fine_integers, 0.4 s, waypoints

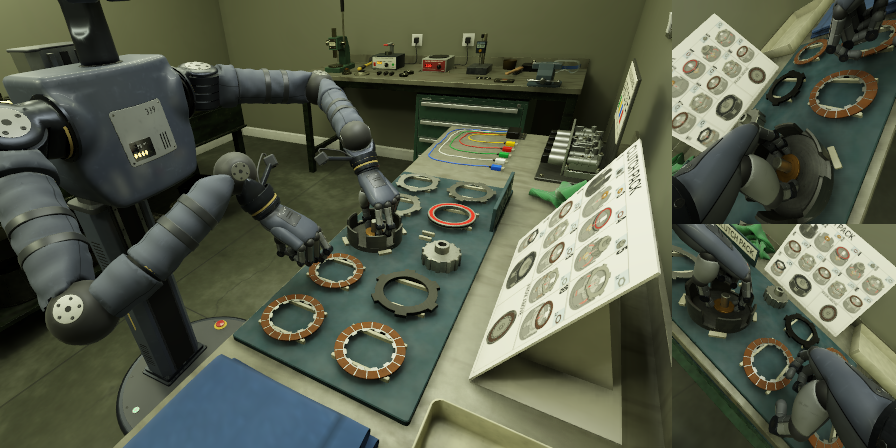R 496 -15 59, -8 8 -99, 98 19 -6, 19, tips 17 23 106, 17 70 107, 7 43 74, -10 41 66, -21 39 59. L 568 185 33, -1 -2 -100, -83 56 -1, 35, tips 15 -21 124, 24 -71 125, 6 -70 125, -10 -43 56, -22 -42 51. Base. Camera 856 -522 513, -41 75 -52, 89 45 -6
49623,-1455,5901,-19370,-23360,-151,1885,1651,2313,10601,1696,7050,10720,660,4346,7408,-1015,4065,6630,-2130,3918,5948,56777,18532,3273,14636,-27616,301,3453,1516,-2117,12428,2418,-7092,12534,579,-7049,12504,-1039,-4287,5576,-2186,-4163,5075,0,0,0

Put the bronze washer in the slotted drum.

49636,-1468,5892,-19370,-23359,-147,1886,1653,2344,10573,1696,7071,10716,663,4345,7398,-1022,4088,6633,-2073,3875,6006,56785,18535,3255,14639,-27617,310,3605,1518,-1948,12428,2423,-7261,12528,579,-7219,12511,-1062,-4320,5557,-2145,-4159,5070,-14,0,-1
